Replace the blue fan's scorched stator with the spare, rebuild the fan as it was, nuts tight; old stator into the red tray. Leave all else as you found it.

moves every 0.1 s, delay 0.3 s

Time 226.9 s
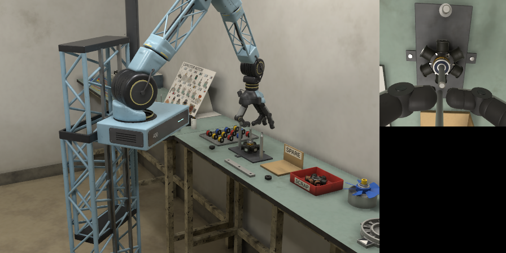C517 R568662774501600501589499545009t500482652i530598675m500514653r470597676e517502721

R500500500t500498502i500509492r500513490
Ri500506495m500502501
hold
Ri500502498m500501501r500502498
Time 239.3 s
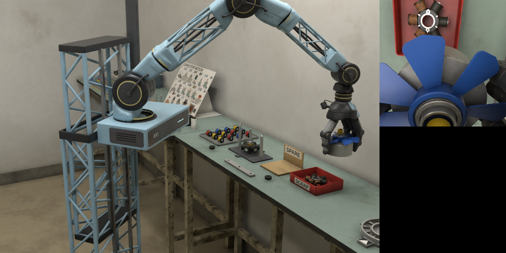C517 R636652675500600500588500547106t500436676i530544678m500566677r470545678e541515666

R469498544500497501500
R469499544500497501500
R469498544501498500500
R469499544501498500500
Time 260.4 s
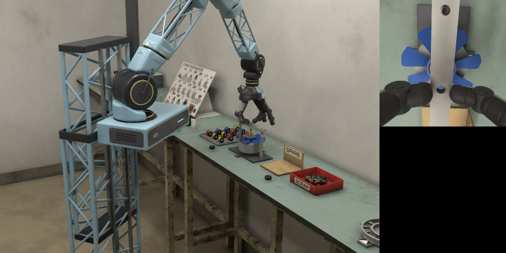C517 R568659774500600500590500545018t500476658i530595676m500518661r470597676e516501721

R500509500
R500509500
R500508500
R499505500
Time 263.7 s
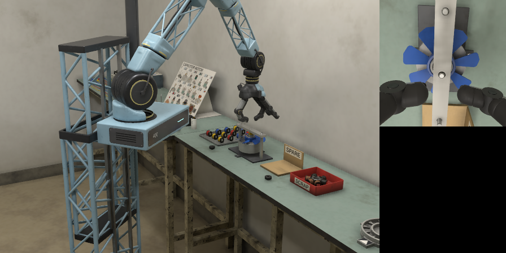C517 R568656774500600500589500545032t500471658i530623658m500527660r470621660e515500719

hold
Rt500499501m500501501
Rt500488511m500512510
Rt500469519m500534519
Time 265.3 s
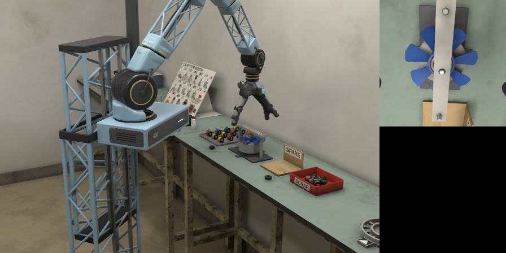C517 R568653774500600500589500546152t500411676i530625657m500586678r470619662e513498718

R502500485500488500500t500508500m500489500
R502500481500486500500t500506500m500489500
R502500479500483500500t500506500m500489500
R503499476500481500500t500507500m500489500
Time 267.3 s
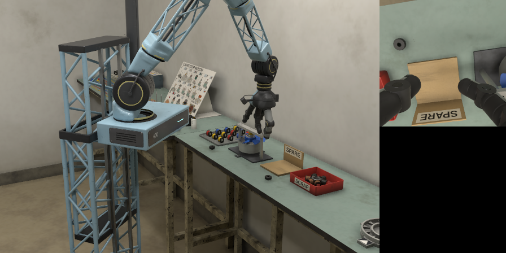C517 R574653724500600501469499595045t500462676i530625657m500530678r470619662e519494677

R504500472500478500500t500503500i500501500m500499500
R503501475500480500500t500506499i500498502m500493498r500502498
R503503478500482500500t500502500i500501500m500501500r500505495
R502506482500486500500t500502500r500505496
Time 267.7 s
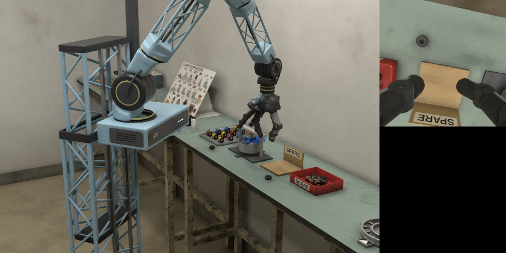C517 R575653712500600500439500580039t500466676i530624657m500528678r470620661e518494666

R502509485499489500500i500501499
R501512489499491500500
R501516492500493500500r500504496
R501519495
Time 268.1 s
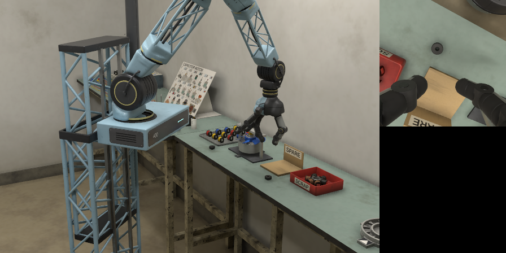C517 R576655703500600501422499562035t500469676i530625656m500527678r470620661e519496657

R500521497500499500500
R500522500r500504496
R500523500r500503497
R500522500
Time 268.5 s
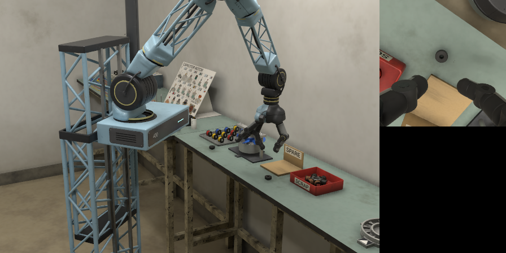C517 R576662700499600501417499556036t500469676i530624657m500528678r470622660e523500654

R499520500
R499516500
R500513500r500503497
R500510500
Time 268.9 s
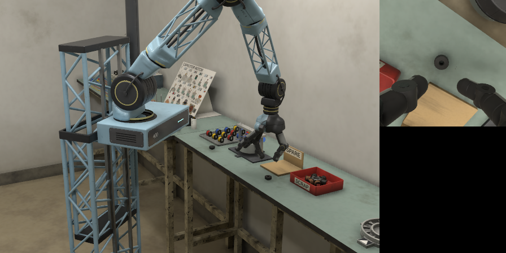C517 R576672700499600500417499556036t500469676i530625657m500528678r470620661e530505656

R500507500
R500504500r500503497
R500501500
Rr500503497
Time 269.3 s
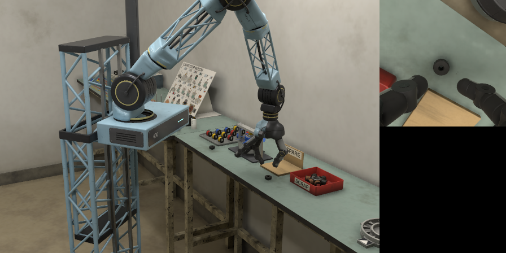C517 R576677700499600500417499556036t500469676i530625657m500528678r470619662e534508658

Rr500503497
R500500500r500503497
R500508499
R501518499r500505496
R501525499r500506495
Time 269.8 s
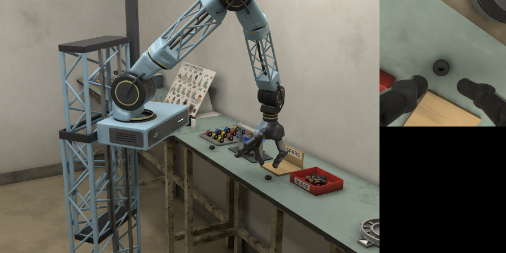C517 R576678700500600500417499556036t500469676i530625657m500528678r470616664e534509658

R500526500
R500522500r500505496
R500517500r500505496
R500509500r500505496
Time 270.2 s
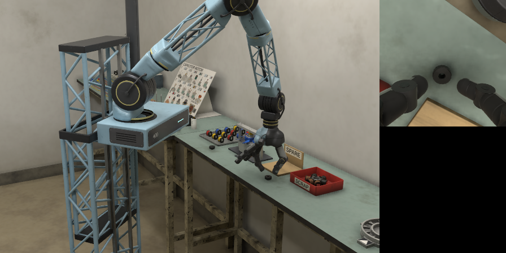C517 R577686700499600500417499556036t500469676i530625657m500528678r470618663e539513660

Rr500503497
hold
Rr500502498
Rm500499500
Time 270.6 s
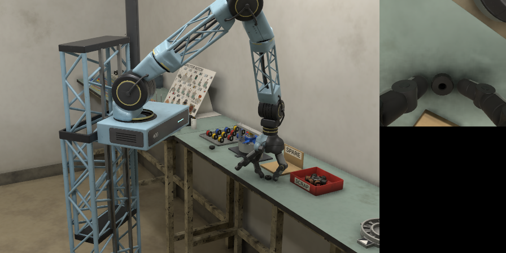C517 R577691700500600500417500556036t500469676i530625657m500528678r470623659e543518663

Rt500504500m500496500
hold
Rt500505500m500496500
Rt500505500m500496500
Rt500504500m500496500
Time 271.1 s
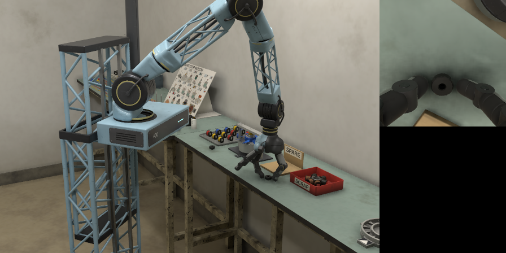C517 R577691700500600500417500556033t500470676i530625657m500526678r470624657e543517664

Rt500504500m500496500
Rt500501499m500498499
Rt500506498i500496504m500491497r500496504
Rt500510497i500493506m500484494r500493506
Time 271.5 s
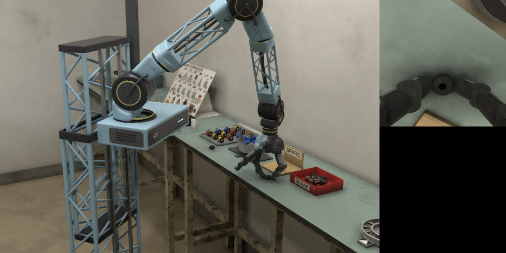C517 R577691700500600500417500556025t500475676i530625657m500523678r470625657e543517663

Rt500512496i500493506m500482493r500493506
R500492500t500512496i500492506m500482493r500492506
R500481500i500492506r500492506
R500465499i500492506r500492506
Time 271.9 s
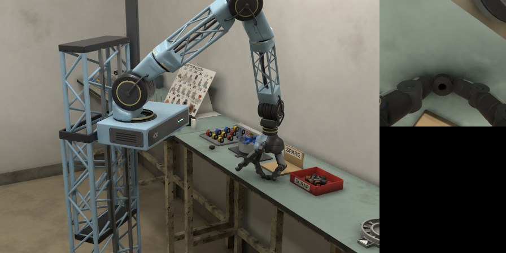C517 R577691700500600500417500556022t500476675i530620661m500521678r470620661e543517663

R500453499i500492505r500492505
R500444500i500492505r500492505
R500441500i500492505r500493504
R500445502500497500500i500492505r500492504
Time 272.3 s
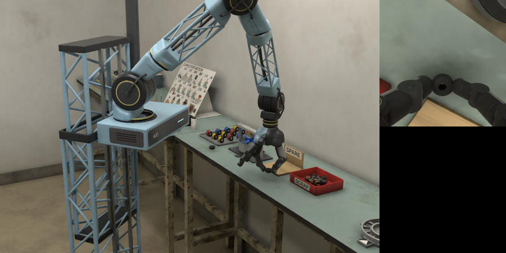C517 R577681700500600500417500556022t500476675i530611668m500521677r470611668e538512660

R500453507500493501500i500493504
R500468518500484501500r500494503
R501483531500473501500r500494503
R501494544500461500500
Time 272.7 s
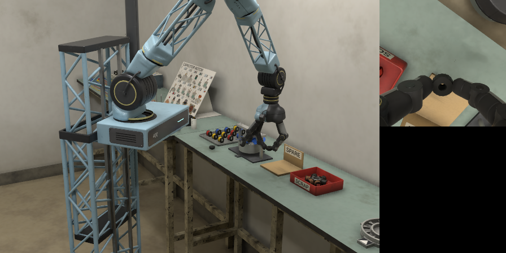C517 R577658701501600500415500553022t500476675i530602673m500521677r470602673e522499654

R501498553500453500500i500498501
R500500558500449500500
R500500560500448500500
R500500559500448500500
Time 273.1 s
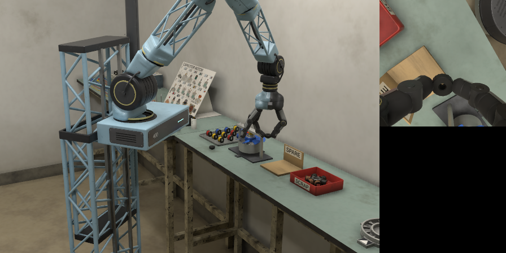C517 R577651715500600500401500510022t500476675i530599675m500521677r470596676e521499653

R500500556500450500500
R500501547501457499500
R500503537501466499500
R499507523501479500500
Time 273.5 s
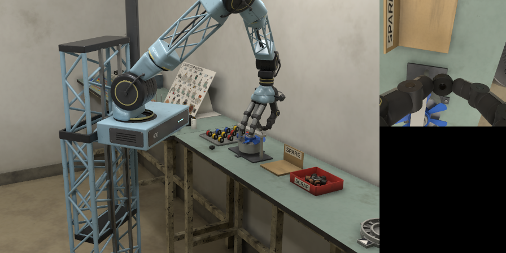C517 R577651740499600499422499438022t500476675i530597676m500521677r470595676e535510657

R500513511501490500500
R500511503
hold
hold
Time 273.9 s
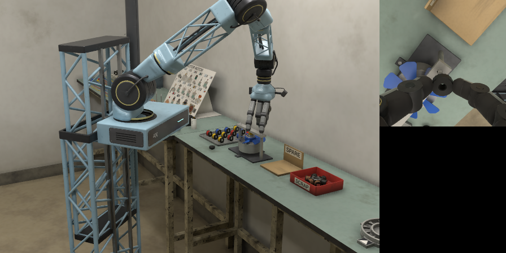C517 R578653754499600499455499411022t500476675i530597676m500521677r470595676e545519663

hold
hold
hold
R501503499
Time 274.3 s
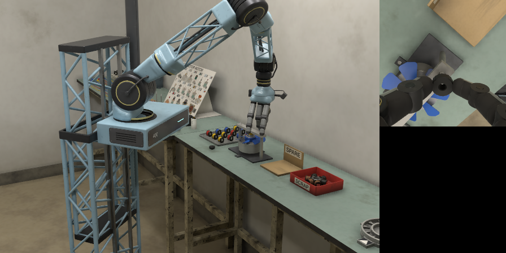C517 R577655754500600500456500410022t500476675i530597676m500521677r470595676e546521663

R501507499
R500509500
R500508500
R500507499
R500507499
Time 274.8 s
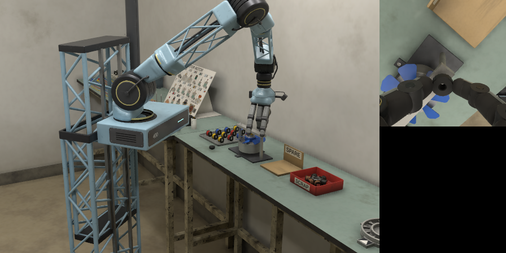C517 R578657754500600500456500410022t500476675i530597676m500521677r470595676e547522664

hold
hold
R500501499
hold
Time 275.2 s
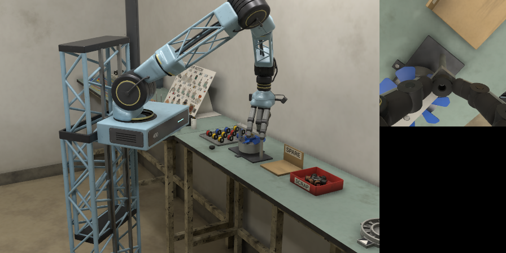C517 R578660754500600500456500410021t500476675i530597676m500521677r470595676e548523664

R500501500500502500500
R500501500500512500500m500484495
R499501500500525500500
R499501500500537500500
R500501499500544500500
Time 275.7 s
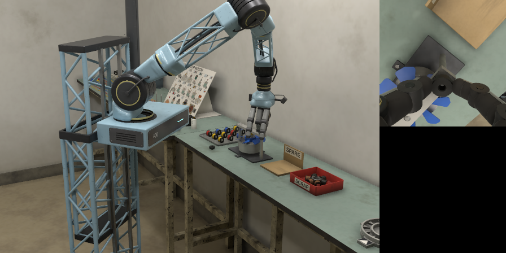C517 R578660754500600500453500412021t500476675i530597676m500521677r470595676e548523665

R500501499500547500500
R500501499500548500500
R500501499500549500500
R500501500501549500500
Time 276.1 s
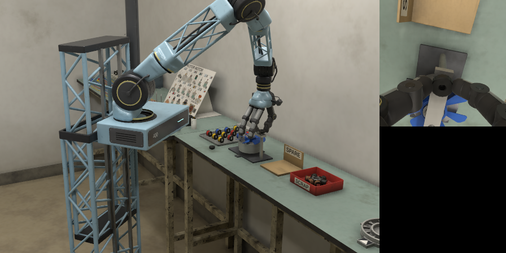C517 R578660754500600500414500449021t500476675i530597676m500521677r470595676e544518670

R500501499501550500500
R500501499500550501500
R500501499500550501500
R501501499500551500500
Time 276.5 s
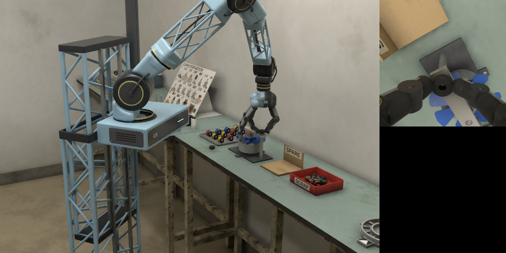C517 R577660754500600500402500518021t500476675i530597676m500521677r470595676e539511679

R500501499500552500500
R500501500500552500500
R500501499500552500500
R500501499500552500500
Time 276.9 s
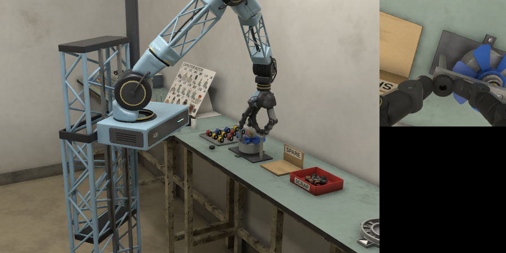C517 R577660754500600501439499580021t500477675i530597676m500521678r470595676e533506688

R500501499500552500500
R500501499500553500500
R500500499500554500500
R500501499500554501500
